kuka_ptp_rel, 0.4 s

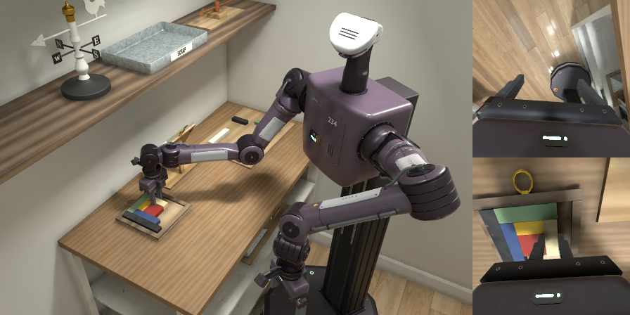R joints 29 9 16 64 0 -95 38, 576 -394 41, 0 0 -100, -84 -55 0, 26. L joints -49 131 30 116 -55 12 147, 424 286 174, 0 0 -100, 0 -100 0, 110. Torso joints 790. Base. Camera 845 831 1152, -36 -72 -60, -89 45 0

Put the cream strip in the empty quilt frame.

R: PTP_REL {A1 0.48, A2 0.12, A3 -0.15, A4 -0.85, A5 0.03, A6 0.28, A7 0.06}
R: GRIP(41.7)
L: PTP_REL {A1 -0.08, A2 0.08, A3 0.03, A4 -0.11, A5 0.03, A6 0.06, A7 -0.01}
